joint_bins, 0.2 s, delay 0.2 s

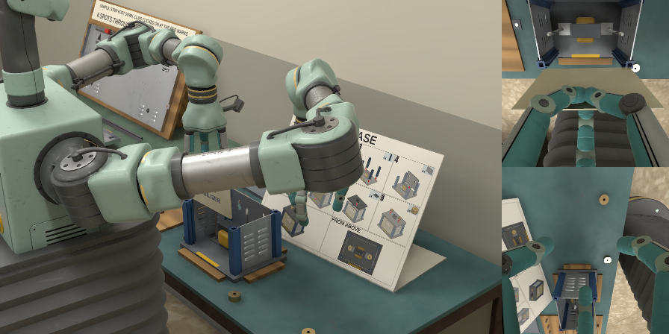R joints 107 47 -98 111 -113 110 52, 457 -227 247, 0 0 -100, -91 41 0, 78, tips 0 -47 147, 41 23 147, -40 23 147. L joints 96 25 -83 118 -121 118 -1, 400 69 237, 0 0 -100, 58 -81 0, 0, tips 0 6 145, 5 -3 146, -8 -4 146. Torso joints 377. Base. Camera -308 -1259 909, 48 78 -41, 84 -54 -3

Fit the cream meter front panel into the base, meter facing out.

128 128 128 128 128 128 128 140 128 128 128 128 128 128 128 128 128 128 128 128 128 128 128 128 72 128 128 128 128 128 128 128 128 128 128 128 128 128
